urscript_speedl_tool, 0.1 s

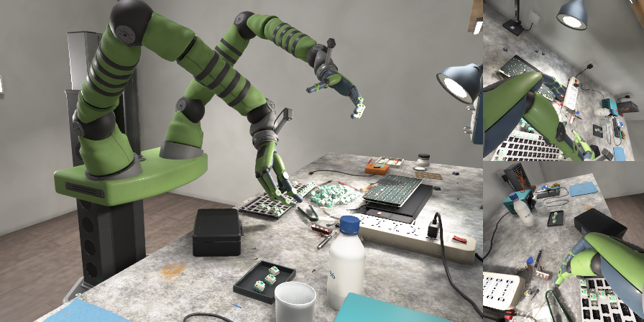R 128 283 835, 60 77 -23, -61 25 -75, 0, tips 16 30 146, 15 55 144, 6 34 82. L 251 65 1030, -43 42 -80, -87 -43 24, 118, tips 15 27 141, 23 -110 144, 6 -110 144. Camera 345, 0 22 97, 100 -1 0

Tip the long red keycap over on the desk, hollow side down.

speedl(in_tool([0.000, 0.000, 0.000, 0.00, 0.00, 0.00]), a=5) # right
rq_move(255) # right
set_thumb([0.000, 0.000, 0.000]) # right
set_index([0.000, 0.000, 0.000]) # right
set_middle([0.000, 0.000, 0.000]) # right
speedl(in_tool([0.000, 0.000, 0.000, 0.00, 0.00, 0.00]), a=5) # left
rq_move(0) # left
set_thumb([0.000, 0.000, 0.000]) # left
set_index([0.000, 0.000, 0.000]) # left
set_middle([0.000, 0.000, 0.000]) # left
